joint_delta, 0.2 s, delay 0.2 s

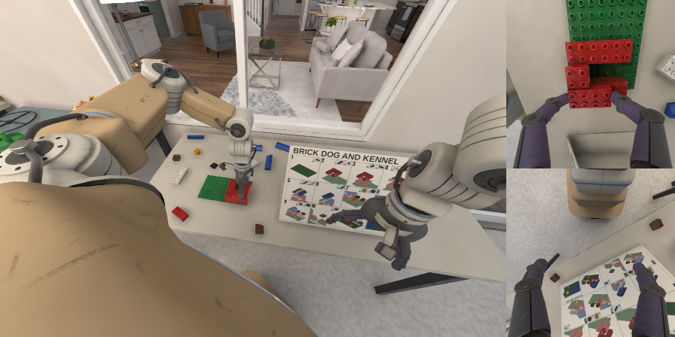R joints 115 -3 -106 95 -71 22 99, 344 -40 244, 0 0 -100, 0 100 0, 126, tips 0 -74 146, 0 74 147. L joints 91 48 -118 105 -62 -8 -4, 349 343 69, 0 0 -100, 86 52 0, 56, tips 0 36 146, 0 -37 146. Torso joints 493. Base. Head 42 48. Camera 80 54 640, 49 45 -75, 67 -74 0

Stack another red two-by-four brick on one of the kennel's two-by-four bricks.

R500498499496500502498500 L481495497485516491489485t500468489i500548481 B500500500 E499500
